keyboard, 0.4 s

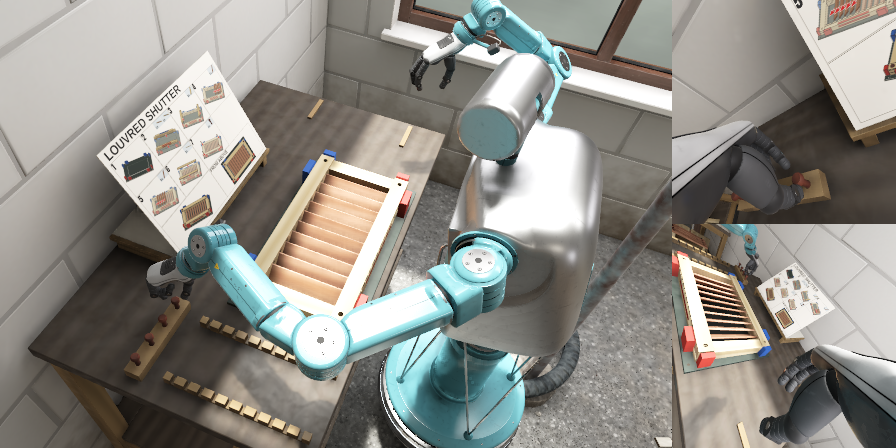R 304 806 1182, -1 100 0, -99 0 -14, 48, tips 15 15 124, 21 78 125, 4 78 125. L -280 973 613, 0 100 0, 100 0 6, 15, tips 15 -26 124, 16 -67 125, 6 -44 74. Base. Camera 1040, 5 76 65, 100 -7 0

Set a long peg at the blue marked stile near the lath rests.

L> f25 x5 thumb 0 -4 0 index 0 3 0
